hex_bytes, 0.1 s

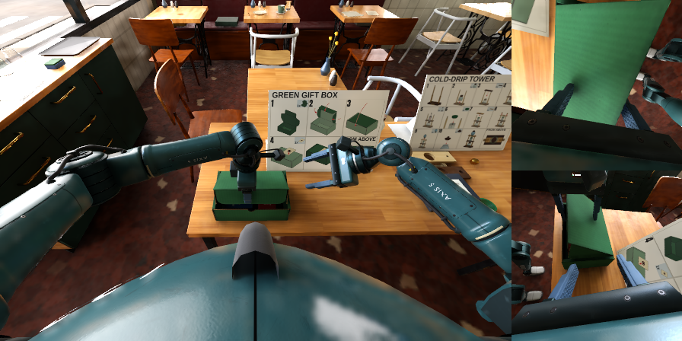R 156 448 369, -72 65 25, -1 -37 93, 70. L -23 501 356, -1 99 10, 0 10 -99, 81. Base. Head 0 50. Camera 617, 0 77 64, 100 0 0

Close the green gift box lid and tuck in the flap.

7E27FB7BD7BA7B28CC5C17FE81081983280680244A800800800800800
